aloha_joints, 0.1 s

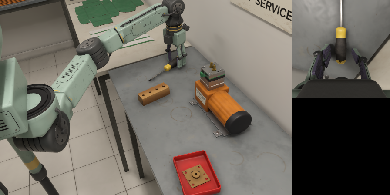R joints -62 91 76 58 -83 -103 163, 773 364 27, 0 0 -100, -37 93 0, 62. Torso joints 617. Base. Camera 375 -552 665, 19 74 -64, 93 -34 -11
[-1.083, 1.584, 1.318, 1.019, -1.445, -1.796, 2.841, 0.52, 0.617, 0.000, 0.000, 0.000]

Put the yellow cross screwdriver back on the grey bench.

[-1.068, 1.649, 1.317, 0.981, -1.491, -1.828, 2.853, 0.52, 0.616, 0.000, 0.000, 0.000]
